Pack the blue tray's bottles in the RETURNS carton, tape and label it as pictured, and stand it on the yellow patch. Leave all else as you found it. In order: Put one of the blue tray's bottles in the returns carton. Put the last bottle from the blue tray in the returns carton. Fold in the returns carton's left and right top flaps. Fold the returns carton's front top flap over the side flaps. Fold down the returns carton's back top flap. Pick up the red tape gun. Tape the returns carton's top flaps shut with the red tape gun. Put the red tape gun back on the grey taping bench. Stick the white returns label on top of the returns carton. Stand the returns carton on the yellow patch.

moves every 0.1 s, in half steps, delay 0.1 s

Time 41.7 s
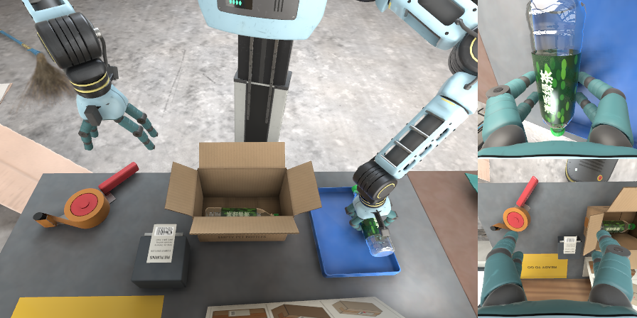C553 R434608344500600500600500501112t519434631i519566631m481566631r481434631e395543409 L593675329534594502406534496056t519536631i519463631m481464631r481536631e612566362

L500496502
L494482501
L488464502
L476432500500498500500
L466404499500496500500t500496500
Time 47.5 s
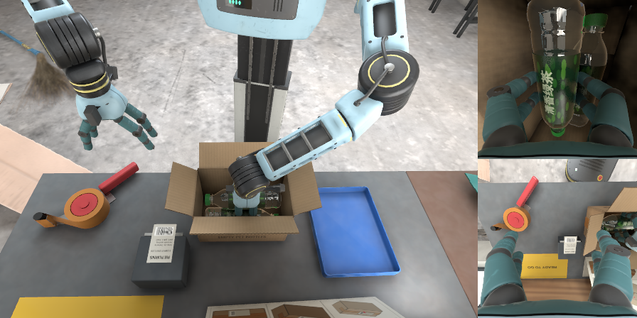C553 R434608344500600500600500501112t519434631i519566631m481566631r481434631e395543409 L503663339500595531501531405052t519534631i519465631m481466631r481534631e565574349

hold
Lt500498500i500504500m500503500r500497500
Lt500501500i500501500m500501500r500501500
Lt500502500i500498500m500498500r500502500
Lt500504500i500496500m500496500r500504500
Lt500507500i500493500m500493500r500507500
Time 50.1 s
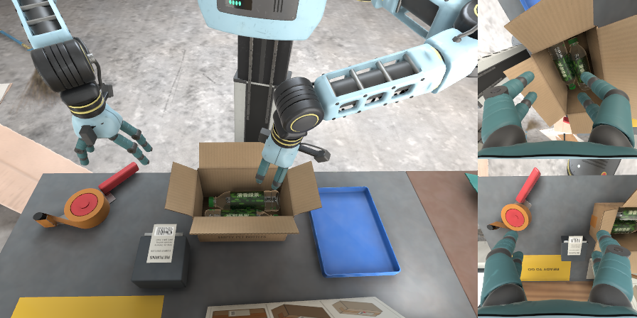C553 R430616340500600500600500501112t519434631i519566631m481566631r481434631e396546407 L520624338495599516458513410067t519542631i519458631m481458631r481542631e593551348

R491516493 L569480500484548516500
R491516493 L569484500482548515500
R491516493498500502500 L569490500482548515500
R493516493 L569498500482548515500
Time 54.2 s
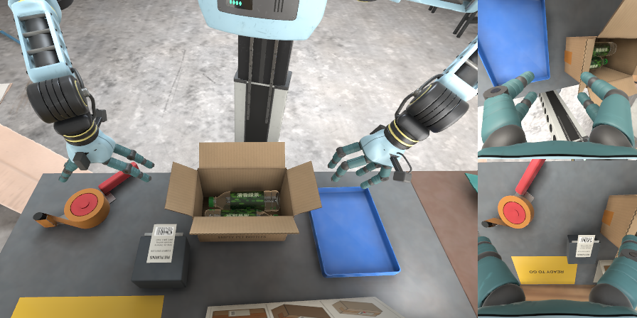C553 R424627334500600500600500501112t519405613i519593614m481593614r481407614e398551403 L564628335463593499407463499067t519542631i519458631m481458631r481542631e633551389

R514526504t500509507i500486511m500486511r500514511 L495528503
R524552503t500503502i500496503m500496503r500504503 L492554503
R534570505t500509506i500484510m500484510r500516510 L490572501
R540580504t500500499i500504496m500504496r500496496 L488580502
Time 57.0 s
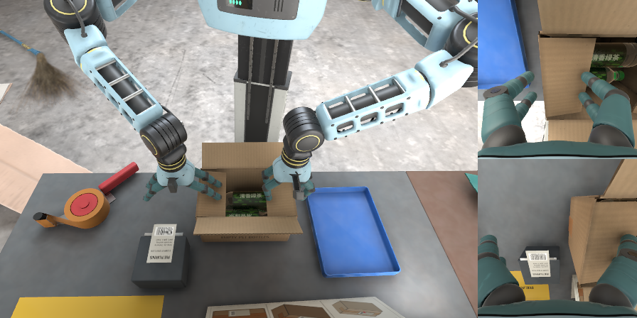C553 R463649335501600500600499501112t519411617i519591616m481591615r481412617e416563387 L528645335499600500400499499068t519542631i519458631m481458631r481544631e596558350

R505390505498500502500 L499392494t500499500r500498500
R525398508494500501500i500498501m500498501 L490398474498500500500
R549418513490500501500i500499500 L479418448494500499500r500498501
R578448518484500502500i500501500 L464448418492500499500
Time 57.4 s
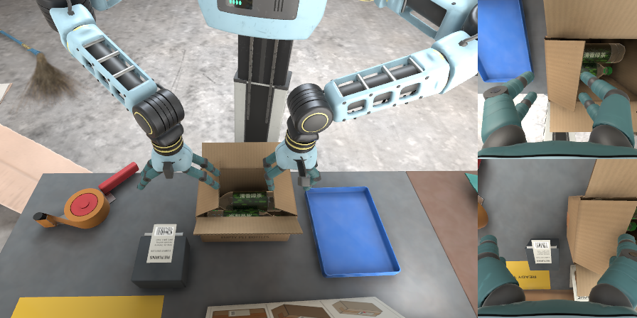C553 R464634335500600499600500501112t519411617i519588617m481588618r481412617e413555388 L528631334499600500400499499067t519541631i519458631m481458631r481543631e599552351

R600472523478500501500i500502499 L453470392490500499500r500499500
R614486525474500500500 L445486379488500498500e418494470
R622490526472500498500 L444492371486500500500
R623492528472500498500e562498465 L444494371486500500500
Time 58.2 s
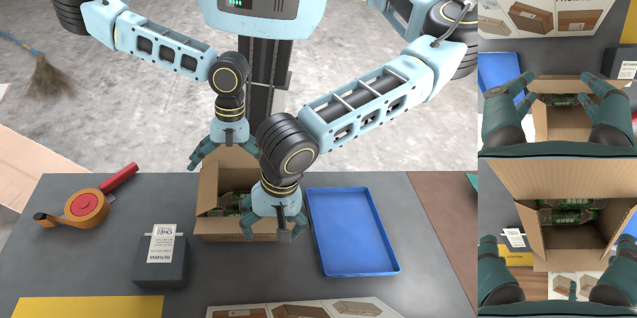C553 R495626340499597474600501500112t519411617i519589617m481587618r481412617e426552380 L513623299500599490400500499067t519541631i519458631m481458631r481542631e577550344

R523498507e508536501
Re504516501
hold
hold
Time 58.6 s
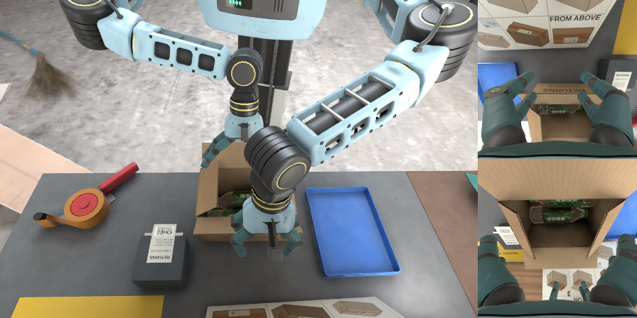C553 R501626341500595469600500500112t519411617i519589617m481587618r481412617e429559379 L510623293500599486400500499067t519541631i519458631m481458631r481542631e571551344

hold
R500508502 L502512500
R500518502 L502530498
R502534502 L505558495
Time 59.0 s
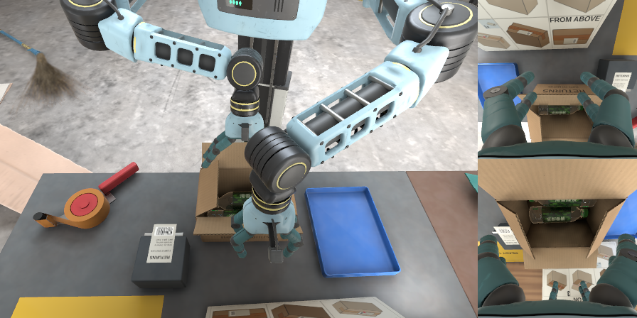C553 R501626341500595469600500500112t519411617i519589617m481587618r481412617e429559379 L510624293500599486400500499067t519541631i519458631m481458631r481542631e571551344

R504548503500498500500 L507580493
R506560501 L509592491
R506564501 L509592493
R506566501e513552510 L508572501
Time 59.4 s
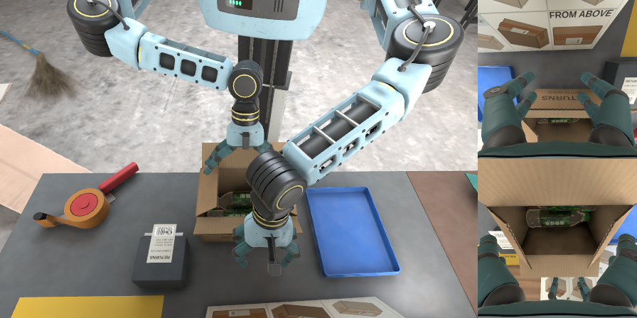C553 R502634341500595469600500501112t519411617i519589617m481587618r481412617e431562380 L511636291500599486400500499067t519541631i519458631m481458631r481542631e569557344

R506564503e510560516 L504548511500500500500
R503554505e508560517 L503514523502500500500
R502542502e506548515 L501486533504500501500
R502528502i500498501 L502464545508500501500
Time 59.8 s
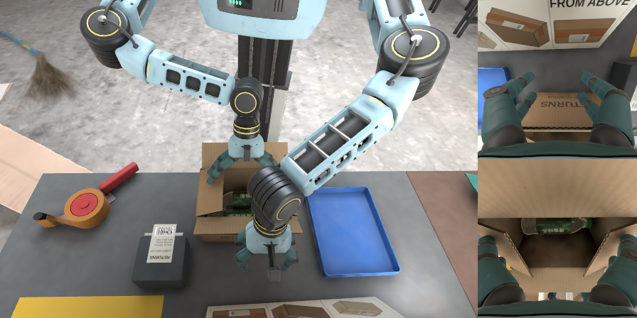C553 R503643341500595470600500501112t518410616i519590616m481587618r481412617e433570381 L512643292500599487400500499067t519541631i519458631m481458631r481542631e567561345

Rt500502501 L500450553512500500500
L499446561516500500500
Ri500499501 L498448568516500500500
L499458575516500500500
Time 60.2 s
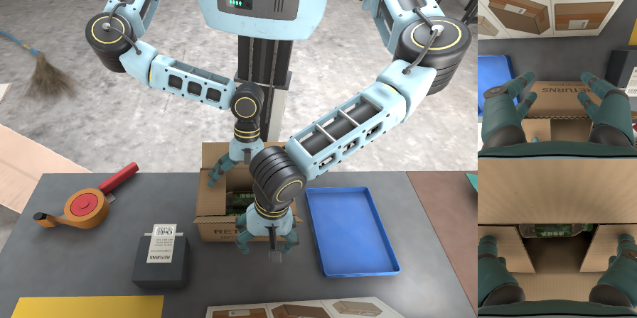C553 R503645341500595470600500501112t518411617i519588617m481587618r481412617e433574382 L512636300500600493400500499067t519541631i519458631m481458631r481542631e573558344

L499472579514500500500m500501500
L500494581
Rt500501500 L498512581
Ri500498501 L499532575
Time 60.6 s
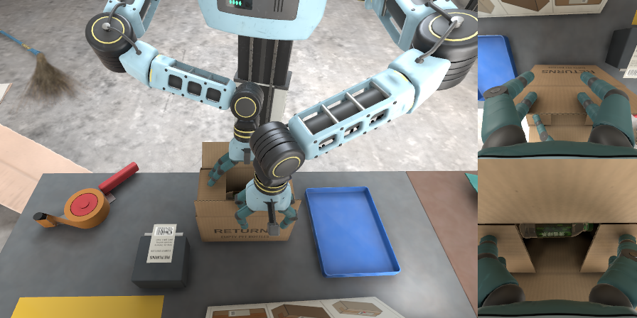C553 R503645341500595470600500501112t519411617i519589617m481587618r481412617e433574382 L512633312500600499400500499067t519541631i519458631m481458631r481542631e578555345

R500500500 L500546569
R500486500e497506504 L500554557
R500468500t500499499 L502552543501500504500
R499442504t500498498 L502538527501498508500
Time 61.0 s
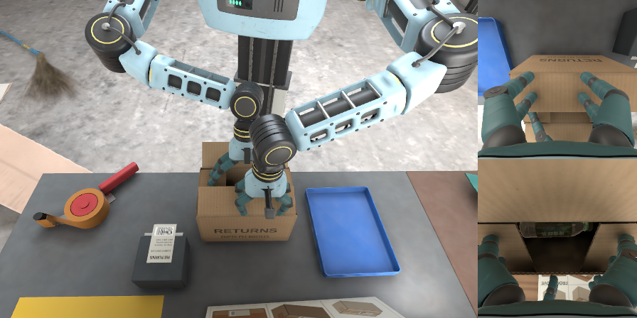C553 R503645341500595470600500501112t519414619i519588618m481587618r481412617e433574382 L512639321500600499400500499067t519541631i519458631m481458631r481542631e580557345

R500418512500500500500t500497498i500501499 L504524517500498512500
R498420538504500501500i500502499 L503510508500498514500
R498434570506500499500e478506513 L503502505500500516500
R497460605510500499500e478540527 L504502503499500518500
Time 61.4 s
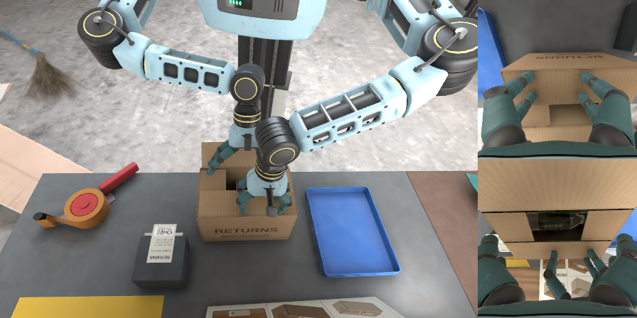C553 R503634344500595470600500501112t519412618i519588618m481587618r481412617e431571382 L512641324495600500400495499067t519541631i519458631m481458631r481542631e583559346

R497478627514500500500e483578546 L504502503499500518500
R495490641516500500500e493604562 L502502502499500518500
R495498643516500500500e503614575 L502504502499498518500
R496514625514500502500e508600572 L502504502499498518500
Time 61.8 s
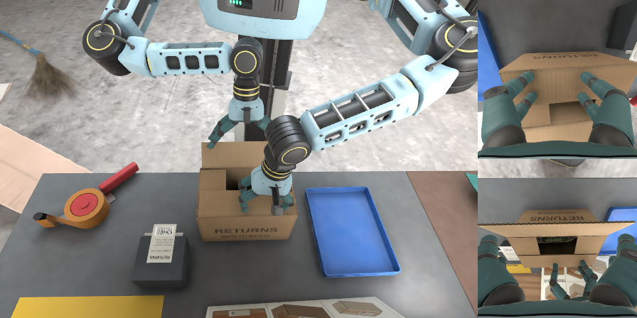C553 R503630363501597477600499502112t519412617i519589617m481587618r481412617e428580388 L513641324487599500401487500067t519541631i519458631m481459631r481542631e587559347

R496534594512502502500e507578564 L502504502499498518500
R498562554 L504504503501500518500i500501501
R499582520 L502504502501500518500
R501588496 L502504502499500518500
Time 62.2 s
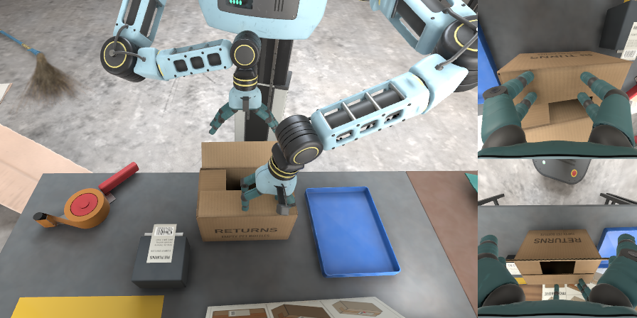C553 R503636377501598482600500501112t519412617i519589617m481587618r481412617e428594398 L513640324479598500402479499067t519541631i519458631m481458631r481542631e591560348

R498582486 L502504502499500518500m500500501
R499558480 L502504502499500518500
R498530475 L500504502501498518500
R500496470 L500506502
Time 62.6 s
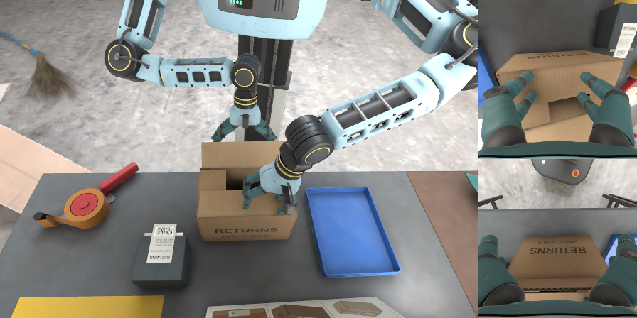C553 R503648375500599483600500501112t519412617i519589617m481587618r481412617e428597401 L513639324471596499404471500067t519541631i519458631m481458631r481542631e595560350

R499470465 L498508502500498512500
R500450458 L498508502501500508500
R499442449 Li500502500
R499442439m500502499
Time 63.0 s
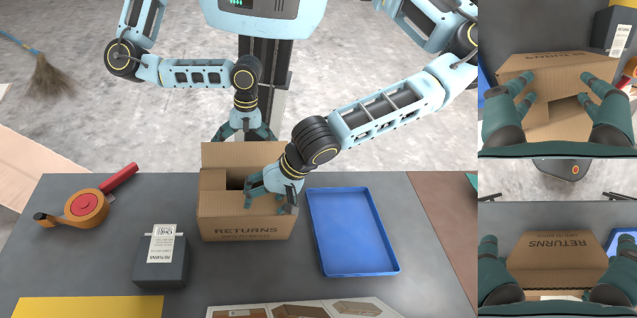C553 R503643369500599483600500501112t519412617i519589617m481587618r481412617e429595399 L514638324467594499406467499067t519541631i519458631m481458631r481542631e598560351

R500448433
R499464427
R499482423500500498500m500502499
R499504421506500499500m500502498
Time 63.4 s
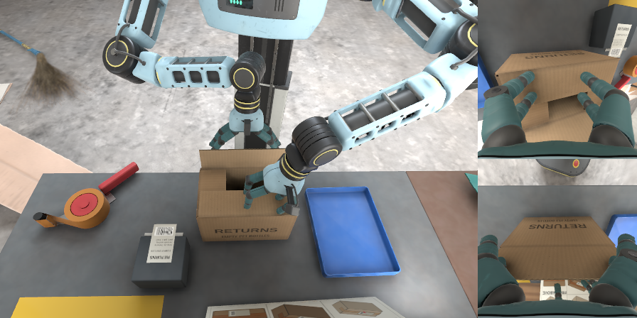C553 R503636359500599483600501502112t519412617i519589617m481588618r481412617e431592395 L514638324467594500406467499066t519541631i519459631m481458631r481542631e598561351

R499522423510502497500
R500540433518502499500m500502498 Li500499500m500501501
R500552445520502499500
R500552462518502501500 Lm500500501
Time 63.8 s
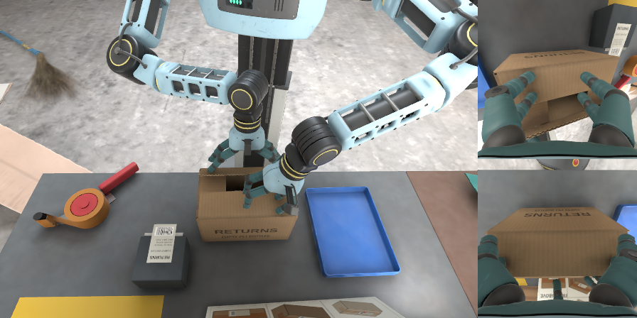C553 R503640348500599490600500502112t519412617i519589617m481590616r481411617e436590391 L513638324467594500406467500066t519541631i519459631m481459631r481542631e598561351

R500544474
R498530486m500499501
R497516493 L498508500
R496498497m500498501 L498496500i500498500m500498500
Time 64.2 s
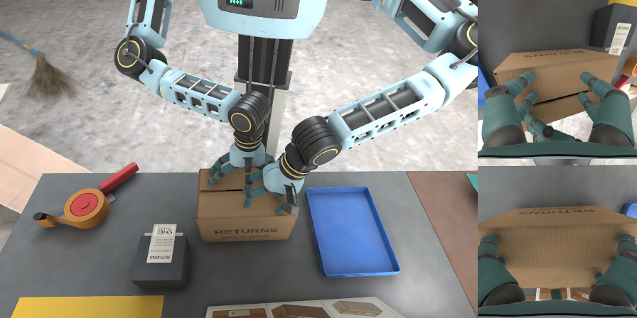C553 R503645344500600496600500501112t519412617i519589617m481591615r481411617e440589389 L513638324467594500406467499065t519541631i519460631m481460631r481542631e598561351

R498478500 L498480498
R498446500m500497501 L507446497e519472505
R498414502m500498501 L516414498
R497394506 L540392500
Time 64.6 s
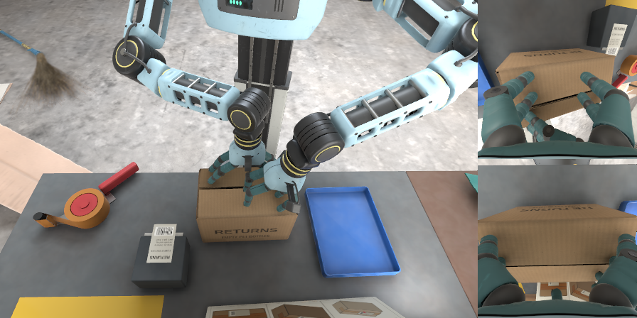C553 R503641343500600496600500501112t519412617i519589617m481587618r481411617e440589389 L514634324466594500406466499067t519541631i519458631m481459631r481542631e599560352

R497384506 L562384503i500501500m500498500
R499386508502500500500m500502499 L582384504m500499500
R499392506 L590390503m500501500
R499412504m500502499 L580410504m500501500
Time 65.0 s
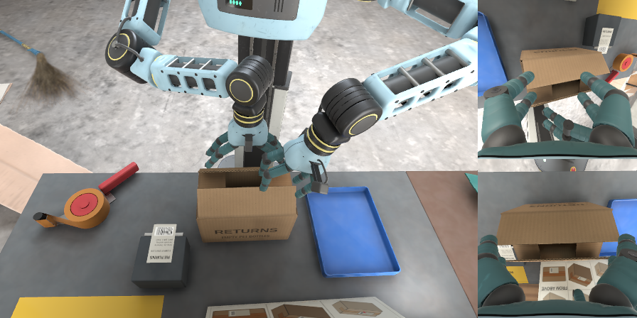C553 R503623343500600496600500501112t519412617i519589617m481587618r481412617e439584385 L523617324465594499406465499067t519541631i519458631m481458631r481542631e608552356

R498432502e499462480 L563430501
R497460504e496470485 L538458502
R496478501
hold
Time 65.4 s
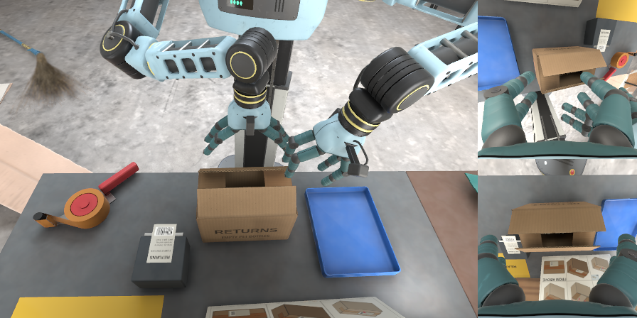C553 R503613343500600497600500501112t519412617i519589617m481589617r481412617e439578382 L533607324465594500406465499066t519541631i519459631m481458631r481542631e617549363

hold
hold
hold
Rt500500501i500499501m500499501r500501501
Rt500506505i500493505m500494505r500506505
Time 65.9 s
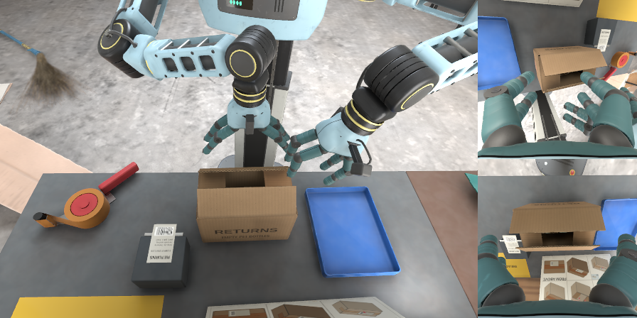C553 R503613343500600497600500501112t519412617i519589617m481589617r481412617e439577382 L533606324465594500406465499066t519541631i519459631m481458631r481542631e617549364

Rt500514510i500486510m500486510r500514510
Rt500519512i500480512m500480512r500519512
Rt500517509i500482510m500482510r500517510
Ri500488506
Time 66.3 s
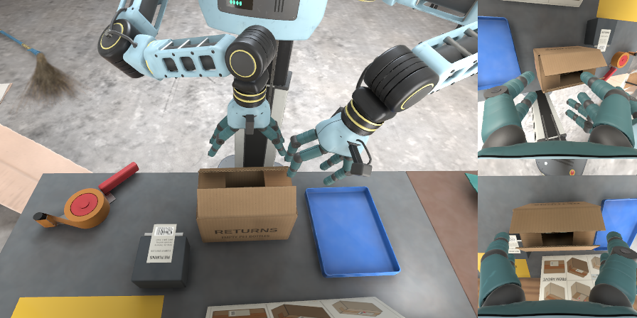C553 R503613343500600497600500501112t519427628i519575627m481575627r481425627e439577382 L533606324465594500406465499066t519541631i519459631m481458631r481542631e617548364

hold
Rr500503501
hold
R493502505500496500500t500512500i500488500m500488500r500513500 L499498504500496500500
R483506506500490500500i500488500m500488500 L499498504502490500500
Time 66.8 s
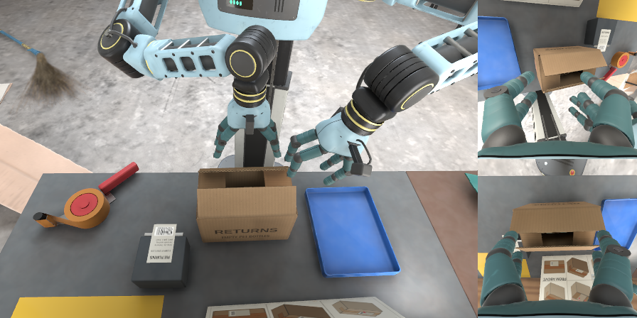C553 R503613343500600497600500501112t519434631i519566631m481566631r481434631e439577382 L533606324465594500406465499066t519541631i519459631m481458631r481542631e617549364

R462514511500476500500t500511500i500489500m500489500e462496511 L501498506504480499500
R437524513500460502500t500511499i500490499m500490499r500510499e435486517 L501498506508468499500
R412534519500444502500t500511500i500489500m500489500r500511500e413484528 L503498508512454500500
R390544522500430502500t500511500i500489500m500489500r500511500 L505498509516440500500
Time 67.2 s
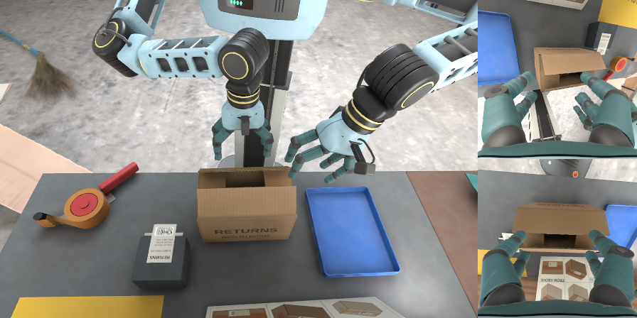C553 R499615344500600497599500511088t519448631i519553631m481553631r481447631e434577383 L534606324466594499407466490066t519541631i519459631m481458631r481542631e618548364

R375548524502420502500t500512500i500488500m500489500r500512500 L506498511518432501500
R369552525502414502500t500512500i500489500m500489500r500511500 L506496513520428501500
R367552527502412502500t500512500i500489500m500489500r500511500 L508496511520428501500
R367554527502412502500t500511500i500488500m500489500r500512500 L508498511520426501500
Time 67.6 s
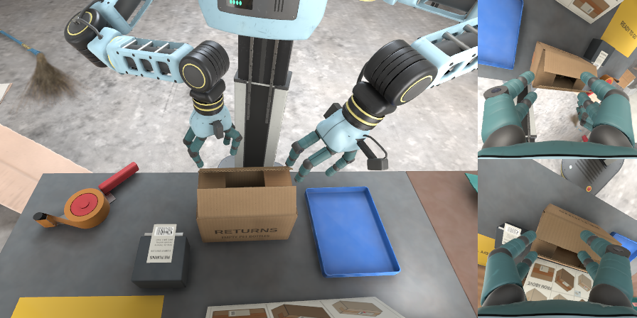C553 R481622347501600497587501549060t519463631i519540631m481540631r481460631e417575391 L535606325466594496416468457066t519541631i519459631m481458631r481542631e619548366

R367554527501412504500t500505500i500489500m500489500r500511500 L508498511518426503500e506494511
R367556527501412504500t500504500i500495500m500495500r500505500e427490582 L508498511518426503500e507492509
R367554527501410504500t500501500e435488583 L508498511518426505500
R367554527502410502500t500505499i500494499m500494499r500506499 L508498511519426505500
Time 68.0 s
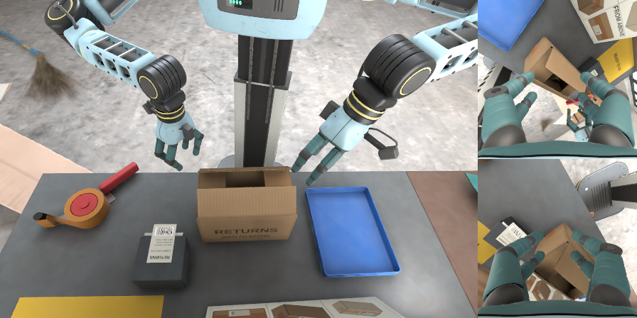C553 R461631351501600498555502584039t519473631i519528631m481529632r481472632e404573404 L536606326467594492440473425066t519541631i519459631m481458631r481542631e621548368

R367554527502410502500t500501500i500498500m500497500r500502500 L508498511519426507500
R367554527500410502500 L508498511519426507500
R367554527500410502500t500498500 L508498511517426507500
R367554527500412502500t500499500 L508498511517426507500
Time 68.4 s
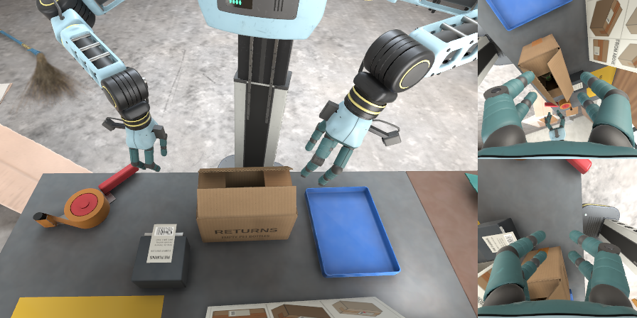C553 R440639355501600499510501599034t519475631i519526631m481526631r481474631e395571416 L538606328468594489475481405066t519541631i519459631m481458631r481542631e623547370

R367554525500412502500 L508498511517426509500
R367554527500412502500 L508498511517426509500
R371550525500414502500 L509498509517430511500
R381546523500422502500 L509498509515436508500
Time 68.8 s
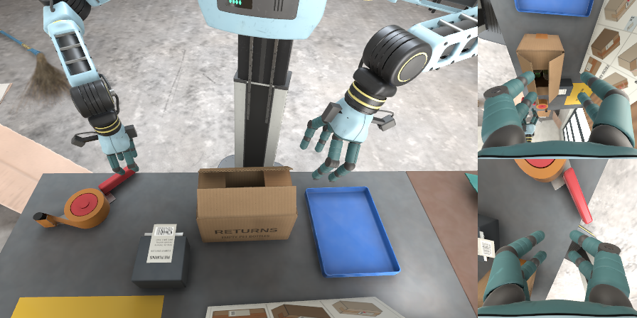C553 R419648358501600499463501593036t519474631i519526631m481526631r481474631e391568426 L539605329470594485515489402066t519541631i519459631m481458631r481542631e624548372

R402538518500434502500 L509498507513446508500
R429528514500450502500 L507498507509460505500
R454518509500466502500 L503500505505474505500
R475508506 L501500504504486503500
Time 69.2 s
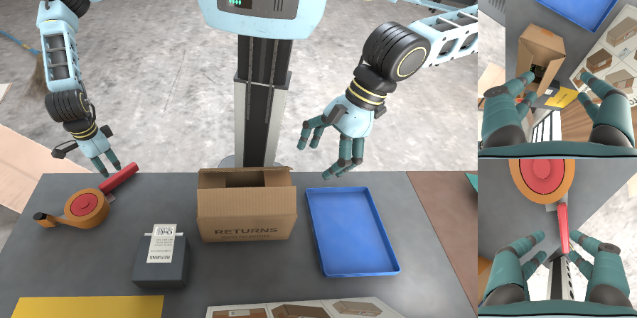C553 R403655361501600500432501573036t519474631i519526631m481526631r481474631e390567430 L540605330471594483545498411066t519541631i519459631m481458631r481542631e625548373

hold
hold
hold
R502500502
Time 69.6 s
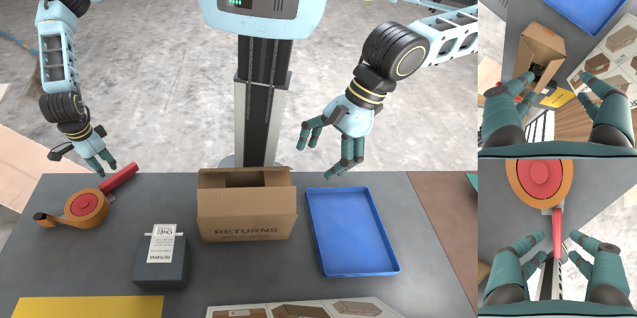C553 R399656362500600500426500567036t519474631i519526631m481526631r481474631e390567430 L540605330471594483551500414066t519541631i519459631m481458631r481542631e625548373

hold
hold
hold
R504498503 L504498503
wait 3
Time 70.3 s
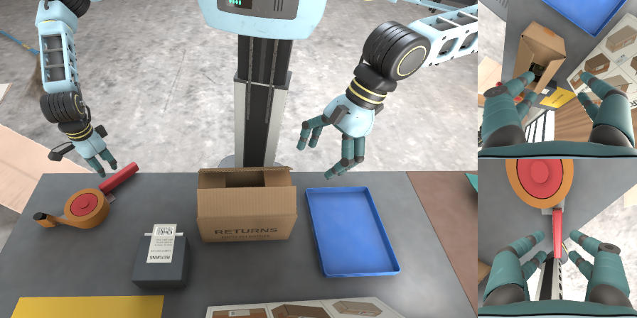C553 R400656362500600500426500567036t519474631i519526631m481526631r481474631e390567430 L540605330471594483551500414066t519541631i519459631m481458631r481542631e625548373

hold
R500520498
R499542496
R499566496500498500500
R498580498
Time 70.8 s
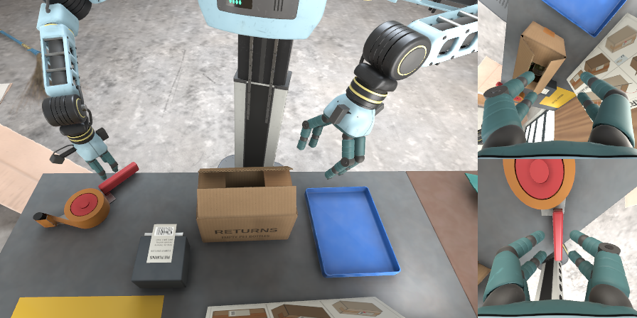C553 R399659362500600500426500567036t519474631i519526631m481526631r481474631e390568429 L540605330471594482551500414066t519541631i519459631m481458631r481542631e625548373

R498582498
R500576500
R502562502
R501548504 L502500502
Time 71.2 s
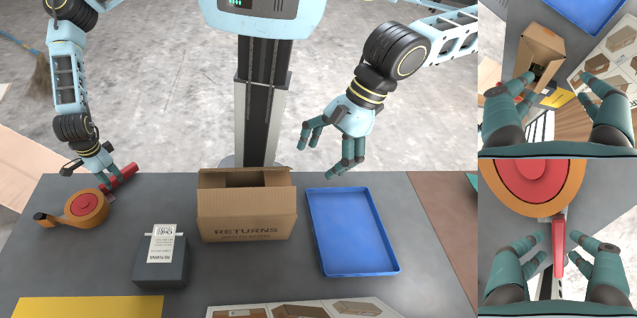C553 R399672361501600500425500567036t519474631i519526631m481526631r481474631e393574425 L540605330471594483551500414066t519541631i519459631m481458631r481542631e625548373

R502530502
hold
hold
hold
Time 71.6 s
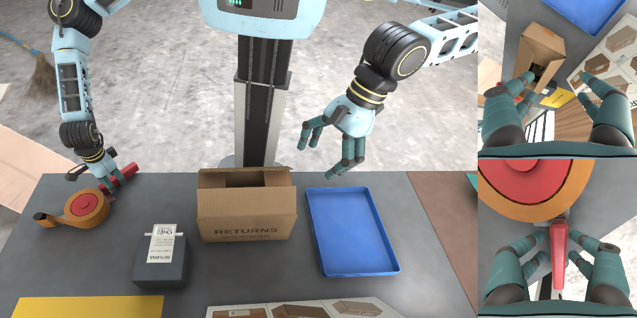C553 R399677361500600500425500567036t519474631i519526631m481526631r481474631e395577423 L540605330471594483551500414066t519541631i519459631m481458631r481542631e625548373

hold
Rt500505500i500494500m500494500r500506500
hold
Rt500505500i500494500m500494500r500506500
Rt500505500i500494500m500494500r500506500
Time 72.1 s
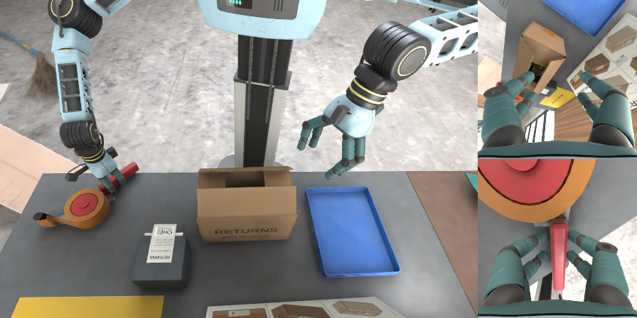C553 R399677361500600500425500567027t519478631i519522631m481522631r481478631e395577423 L540605330471594483551500414066t519541631i519459631m481458631r481542631e625548373

Rt500505500i500494500m500494500r500506500
Rt500505500i500494500m500494500r500506500
Rt500505500i500499499m500499499r500501499
Rt500506498i500489496m500489496r500511496
Rt500516492i500472486m500472486r500528486
Rt500525485i500459473m500459473r500540474
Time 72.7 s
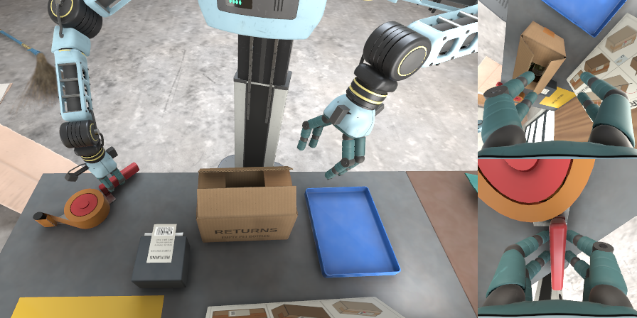C553 R399677361500600500425500567018t519484631i519518632m481518632r481483631e395577423 L540605330471594483551500414066t519541631i519459631m481458631r481542631e625548373

R500496502t500527484i500457470m500458470r500542471
R500486502i500458471
R500472502m500459471
R502452502
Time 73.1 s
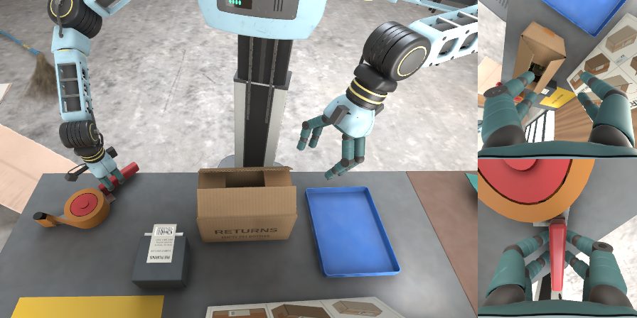C553 R399677361500600500425500567015t519485630i519516631m481515631r481484631e395577423 L540605330471594483551500414066t519541631i519459631m481458631r481542631e625548373

R501430504
R501408508
R501386510
R502370516
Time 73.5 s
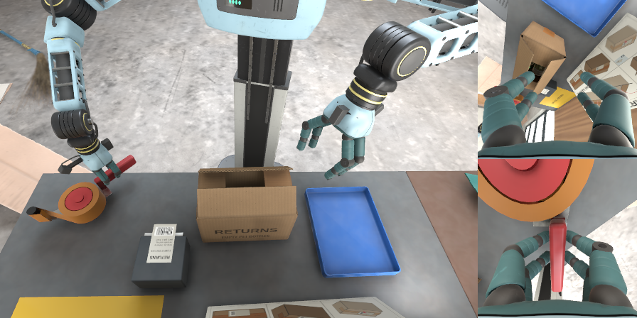C553 R399666362500600501425500567015t519485630i519516631m481515631r481484631e392573426 L540605330471594483551500414066t519541631i519459631m481458631r481542631e625548374

R501358522
R500352526
R500348528
R500348528
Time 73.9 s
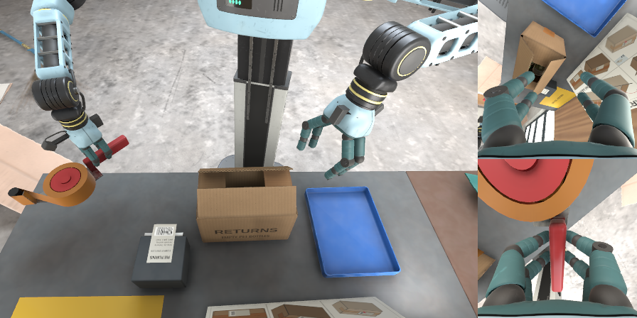C553 R399645365500600500425500567015t519485630i519516631m481515631r481484631e388564434 L540605330471594483551500414066t519541631i519459631m481458631r481542631e625548374

R502348531
R502352529
R502360527
R503384523
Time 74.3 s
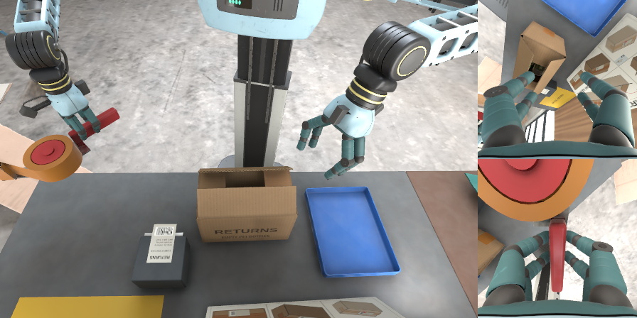C553 R399623369500600500425500567015t519485630i519516631m481515631r481484631e386555443 L540605330471594483551500414066t519541631i519459631m481458631r481542631e625548373

R501412518
R503446510
R501472506
hold
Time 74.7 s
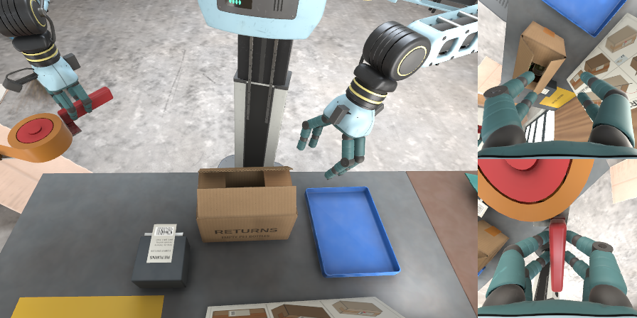C553 R399610371501600501425500567015t519485630i519516631m481515631r481484631e386551447 L540605330471594483551500414066t519541631i519459631m481458631r481542631e625548373

hold
hold
R502496502
R502496502495500503500 B498505495
B493515485
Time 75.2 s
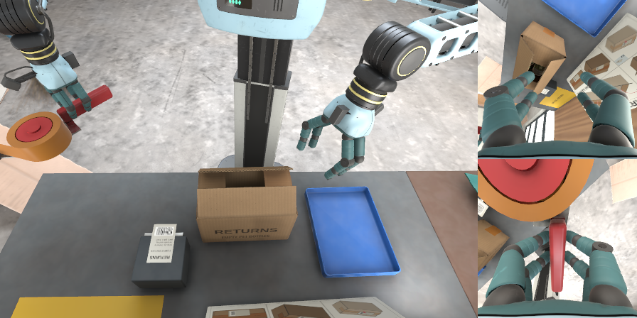C553 R399609372501600501425500567015t519485630i519516631m481515631r481484631e386551447 L540605330471594483551500414066t519541631i519459631m481458631r481542631e625548373

B488527474
B484537464
B481546456
B478554448
